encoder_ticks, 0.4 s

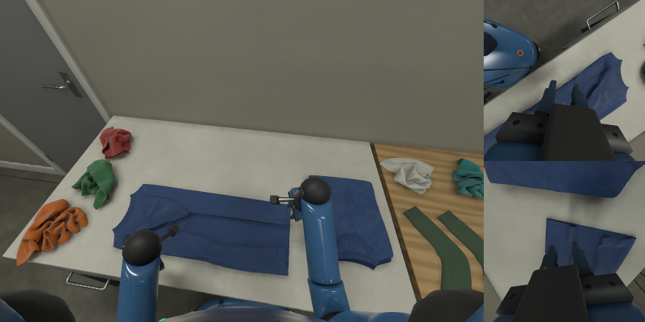R joints -5 -4 126 1 -110 86, 428 -179 956, 21 3 -98, -96 -16 -21, 32. L joints 0 -28 145 -18 -112 123, 259 278 959, 7 28 -96, 75 61 24, 32. Torso joints 735. Base. Head 0 52. Camera 104 2 1655, 62 0 -79, 0 -100 0
1987,2008,3480,2057,797,3031,32,2045,1732,3696,1848,776,3449,32,735,0,0,2048,2047,2639

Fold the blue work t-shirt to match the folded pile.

1984,2010,3478,2055,796,3033,32,2051,1734,3694,1850,777,3444,32,735,-11,-87,2175,2047,2640
